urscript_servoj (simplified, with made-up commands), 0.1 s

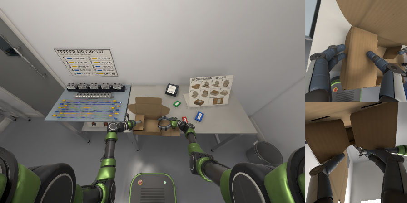R joints 9 13 47 98 -59 152, 537 -63 884, -1 99 -10, -99 1 13, 56, tips 0 -37 145, 12 35 146, -12 38 147. L joints 8 -5 90 70 -69 54, 549 139 890, 61 -28 -75, -2 -94 33, 51, tips 0 35 145, 12 -33 147, -12 -33 146. Torso joints 737. Base. Head 0 52. Camera 104 0 1736, 61 0 -79, 0 -100 0
right: servoj([0.1623, 0.2189, 0.8200, 1.7073, -1.0320, 2.6499])
right: rq_move(142)
right: set_thumb([0.000, -0.037, 0.145])
right: set_index([0.012, 0.035, 0.146])
right: set_middle([-0.012, 0.038, 0.147])
left: servoj([0.1375, -0.0945, 1.5706, 1.2133, -1.1966, 0.9456])
left: rq_move(152)
left: set_thumb([0.000, 0.035, 0.145])
left: set_index([0.012, -0.033, 0.147])
left: set_middle([-0.012, -0.033, 0.146])
set_torso([0.737])
set_base([0.000, 0.000, 0.0000])
set_head([-0.0010, 0.9092])

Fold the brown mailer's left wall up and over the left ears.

right: servoj([0.1594, 0.2263, 0.7815, 1.7076, -1.0340, 2.6274])
right: rq_move(134)
right: set_thumb([0.000, -0.038, 0.146])
right: set_index([0.012, 0.038, 0.146])
left: servoj([0.0348, -0.1014, 1.4919, 1.1170, -0.9488, 0.7836])
left: rq_move(147)
left: set_thumb([0.000, 0.037, 0.146])
left: set_middle([-0.012, -0.034, 0.147])
set_torso([0.736])
set_base([0.000, 0.000, 0.0001])
set_head([-0.0026, 0.9103])
